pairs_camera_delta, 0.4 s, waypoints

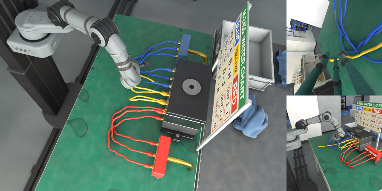R -80 -207 1220, -8 -44 89, 85 44 29, 33. Base. Camera 1081, 6 -48 -88

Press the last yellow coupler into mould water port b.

position x=-37 y=-17 z=+34 rotation rx=+1.4 ry=-12.1 rz=-22.6
